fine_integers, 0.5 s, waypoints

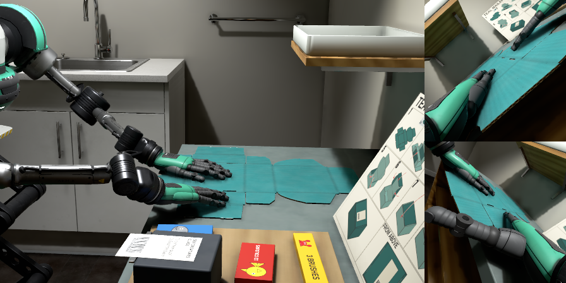R 598 -206 756, 21 20 -96, 68 67 29, 96, tips 122 1 32, 26 146 94, 4 157 98, -18 147 95, -39 121 88. L 593 0 745, 41 -6 -91, -90 15 -42, 31, tips 56 -104 74, 27 -145 94, 4 -156 99, -18 -147 96, -40 -124 81. Base. Camera 731 -1291 1245, -7 96 -26, 100 7 1
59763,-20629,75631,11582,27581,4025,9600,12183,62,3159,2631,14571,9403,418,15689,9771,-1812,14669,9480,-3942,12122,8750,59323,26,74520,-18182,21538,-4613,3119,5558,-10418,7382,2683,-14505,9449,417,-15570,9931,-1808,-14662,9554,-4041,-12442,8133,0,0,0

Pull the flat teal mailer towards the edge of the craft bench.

51868,-20670,74955,11568,27868,3711,9600,12181,50,3156,2698,14332,9696,593,15286,10270,-1722,14471,9777,-3992,12270,8534,51348,88,73508,-18302,21742,-4186,1605,5842,-10145,7530,2754,-13791,10206,509,-14827,10688,-1708,-14162,10154,-3979,-12337,8503,-5,-4,0
